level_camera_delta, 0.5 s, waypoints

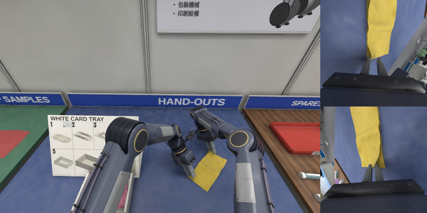R 284 683 498, 37 79 -49, -54 61 58, 8. L 145 684 368, 42 79 -45, 54 -62 -57, 19. Base. Camera 1512, 0 61 80, 100 0 0

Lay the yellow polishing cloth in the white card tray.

R490494510500500500512 L491494510500500500501 B500500500
